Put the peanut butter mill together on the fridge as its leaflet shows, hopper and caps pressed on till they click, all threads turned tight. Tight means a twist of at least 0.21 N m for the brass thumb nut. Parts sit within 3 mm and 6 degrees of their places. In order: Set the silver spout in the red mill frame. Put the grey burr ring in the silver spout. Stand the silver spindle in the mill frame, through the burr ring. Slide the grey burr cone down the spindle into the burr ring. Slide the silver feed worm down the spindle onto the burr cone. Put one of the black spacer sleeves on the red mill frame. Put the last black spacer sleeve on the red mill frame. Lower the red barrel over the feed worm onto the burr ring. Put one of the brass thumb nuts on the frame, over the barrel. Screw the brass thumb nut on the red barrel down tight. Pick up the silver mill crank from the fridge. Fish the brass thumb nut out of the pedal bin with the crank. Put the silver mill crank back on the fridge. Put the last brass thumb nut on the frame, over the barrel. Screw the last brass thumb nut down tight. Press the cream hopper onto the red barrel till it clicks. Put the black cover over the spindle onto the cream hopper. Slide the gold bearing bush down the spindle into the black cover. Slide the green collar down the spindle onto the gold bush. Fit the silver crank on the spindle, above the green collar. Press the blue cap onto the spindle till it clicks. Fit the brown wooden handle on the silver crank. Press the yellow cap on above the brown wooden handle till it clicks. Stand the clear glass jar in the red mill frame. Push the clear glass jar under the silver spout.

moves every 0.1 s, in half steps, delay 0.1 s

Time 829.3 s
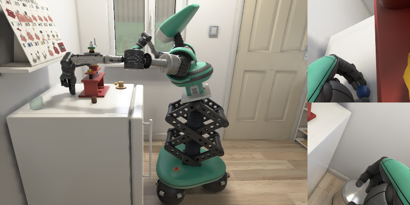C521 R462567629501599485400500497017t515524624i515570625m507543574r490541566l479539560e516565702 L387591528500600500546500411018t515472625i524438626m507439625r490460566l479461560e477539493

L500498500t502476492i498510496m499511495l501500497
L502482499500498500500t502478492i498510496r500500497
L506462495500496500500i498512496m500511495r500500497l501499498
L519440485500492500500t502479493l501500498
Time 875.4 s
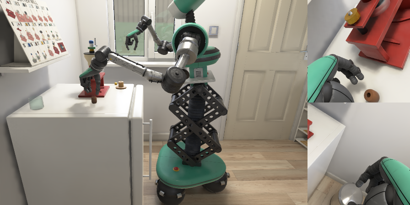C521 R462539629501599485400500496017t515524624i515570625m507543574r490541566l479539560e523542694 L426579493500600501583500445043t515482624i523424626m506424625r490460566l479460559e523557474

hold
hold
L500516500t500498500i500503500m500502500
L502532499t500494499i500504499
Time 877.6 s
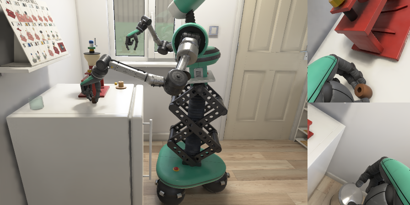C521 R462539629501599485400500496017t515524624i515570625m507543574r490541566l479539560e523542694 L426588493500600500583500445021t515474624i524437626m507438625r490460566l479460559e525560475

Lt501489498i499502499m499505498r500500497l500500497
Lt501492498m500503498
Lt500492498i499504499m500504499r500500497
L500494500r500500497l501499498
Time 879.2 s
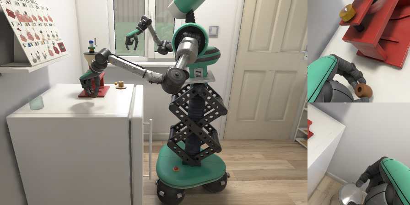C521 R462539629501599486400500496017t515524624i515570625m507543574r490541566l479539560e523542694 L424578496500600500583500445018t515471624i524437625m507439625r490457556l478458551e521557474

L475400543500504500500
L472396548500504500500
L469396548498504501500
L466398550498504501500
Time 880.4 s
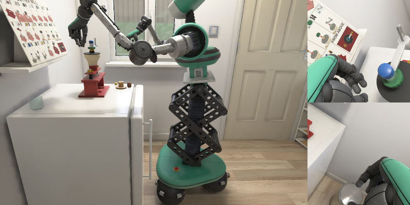C521 R462539629501599486400500496017t515524624i515570625m507543574r490541566l479539560e523542694 L405521531499600498579499438004t515464625i524443626m507446625r490460565l479461559e483528499

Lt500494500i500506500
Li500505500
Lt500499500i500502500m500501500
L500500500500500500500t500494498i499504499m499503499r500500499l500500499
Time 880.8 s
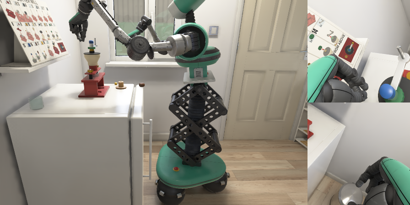C521 R462539628501599486400500496017t515524624i515570625m507543574r490541566l479539560e523542694 L405519534499600497578499438000t515459625i524448626m507449626r490460566l479461560e482526501

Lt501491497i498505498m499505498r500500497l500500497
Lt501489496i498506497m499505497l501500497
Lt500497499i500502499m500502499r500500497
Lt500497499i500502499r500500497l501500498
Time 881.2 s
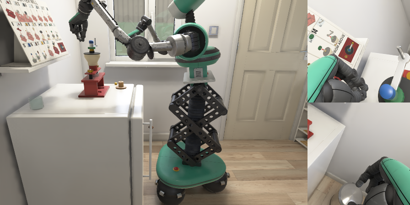C521 R462539629501599485400500496017t515524624i515570625m507543574r490541566l479539560e523542694 L405519534499600497578499438000t515458624i523450625m506450625r490460563l479461557e481526502

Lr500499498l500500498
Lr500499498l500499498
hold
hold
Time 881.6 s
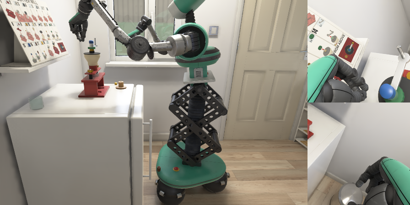C521 R462539629501599485400500496017t515524624i515570625m507543574r490541566l479539560e523542694 L405519534499600497578499438000t515458624i524450625m506450625r490459560l479460555e481526502

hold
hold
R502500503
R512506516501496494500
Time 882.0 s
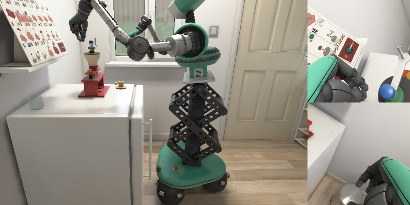C521 R462539629501599486400501496017t515524624i515570625m507543574r490541566l479539560e523542694 L405519534499600497578499438000t515458624i524450625m506450625r490459560l479460554e482526502

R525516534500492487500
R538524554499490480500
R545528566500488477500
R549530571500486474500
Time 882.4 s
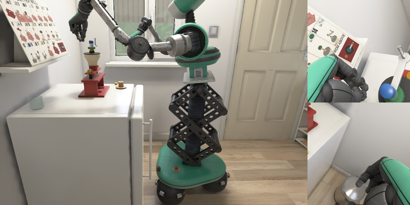C521 R470544640515598486402514489017t515524624i515570625m507543574r490541566l479539560e532543700 L405519534499600497578499438000t515458624i524450625m506450625r490459560l479460554e482526502

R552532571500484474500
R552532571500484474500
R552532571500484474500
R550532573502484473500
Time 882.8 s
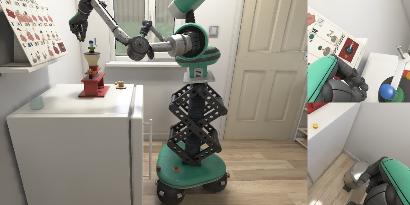C521 R480550653531594488406529480017t515524624i515570625m507543574r490541566l479539560e546542707 L405519534499600497578499438000t515458624i524450625m506450625r490459560l479460554e482526502

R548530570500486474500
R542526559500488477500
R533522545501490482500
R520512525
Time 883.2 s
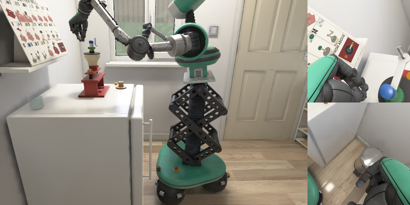C521 R489555665547588491414543472017t515524624i515570625m507543574r490541566l479539560e556538710 L405519534499600497578499438000t515458624i524450625m506450625r490459560l479460554e482526502

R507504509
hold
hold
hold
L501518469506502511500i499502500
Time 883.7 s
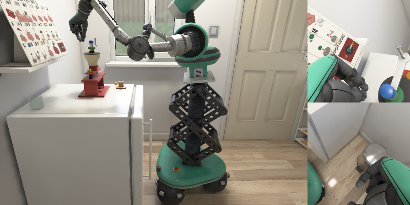C521 R490556666548587492415544471017t515524624i515570625m507543574r490541566l479539560e557538711 L405519534499600497578499438000t515458624i524450625m506450625r490459560l479460554e482526502

L502538435510502523500t500503500i500495501m500495500r500500502l500500501
L508558410514502530500t500515501i502483502m500484501r500500503l501502503
L516564408518504532500t500523500i502477500m501475501r500500504
L531572417519506531500t500521500i500482500m500479500l500502503
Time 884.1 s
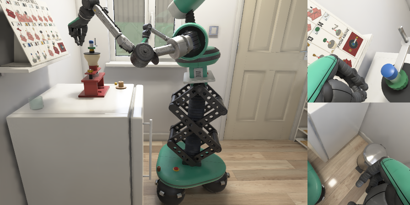C521 R490556666548587492415544471017t515524624i515570625m507543574r490541566l479539560e557538711 L405527522484599504576515437010t515465625i525440627m506441626r490459562l479461556e493540488

L542576428519508531500i498488498r500500502l500500502
L558576444521508527500r500500502e611592460
L569578455521510524500l500499501e605596488
L580576469522510518500r500501501e601598512
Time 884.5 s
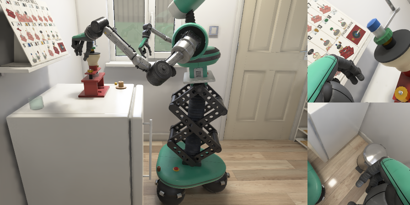C521 R490556666548587492415544471017t515524624i515570625m507543574r490541566l479539560e557538711 L414541509464591519567540438043t515482624i523425625m506424625r490459565l479461559e515558479

L588574479520512512500e596590528
L595568491521512507500
L598562501518514504500
R501500502 L601558512517514499500
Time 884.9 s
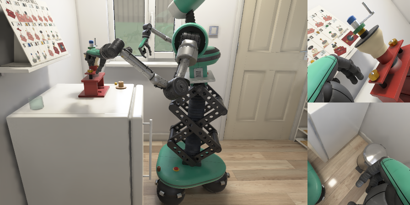C521 R490556666548587492415544471017t515524624i515570625m507543574r490541566l479539560e557537711 L434555506457583536557556440044t515483624i523424625m506424625r490460566l478461559e534575486

L601552517516516498500
L601548522515516493500
L603546523514518492500
L604544528513518490500
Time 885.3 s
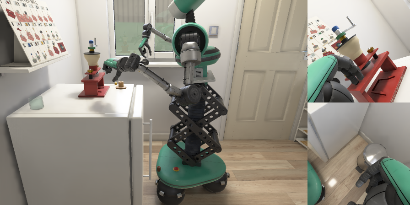C521 R490556666548587492415544471017t515524624i515570625m507543574r490541566l479539560e557537711 L455565509462579547553561440044t515483624i523424625m506424625r490460566l479461559e550583494

L604542528513518487500
L602540529512520486500
L602540529510520484500
L600542530508522484500
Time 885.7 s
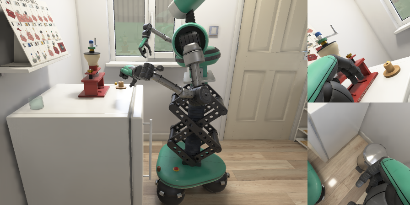C521 R490556666548587492415544471017t515524624i515570625m507543574r490541566l479539560e557537711 L473571514472578556551561439044t515483624i523424625m506424625r490460566l479461559e565584502

L600544530506522482500e581480515
L598548530505524481500e584468503
L595554529504524479500e584454490
L588564527501524479500e571454490
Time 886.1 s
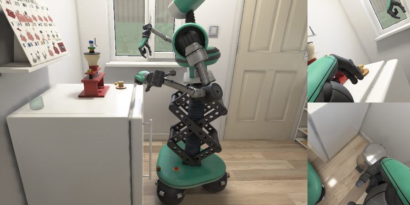C521 R490556666548587492415544471017t515524624i515570625m507543574r490541566l479539560e557538711 L493580520489579561548558434044t515483624i523424625m506424625r490460566l479461559e582579504

L583572524498524478500e562446479
L570582521494524479500e542456479
L559592520491524482500e525470483
L545600518486522486500e507490492
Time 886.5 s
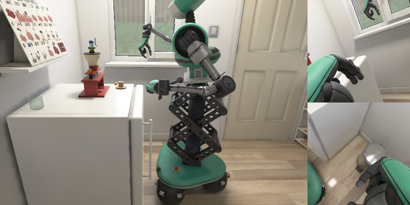C521 R490556666548587492415544471017t515524624i515570625m507543574r490541566l479539560e557537711 L510595524510580559545549425044t515483624i523424625m506424625r490460566l479461559e591570500

L535604515484518490500
L522606515484516492500
L515610516482514496500
L506610518482512499500
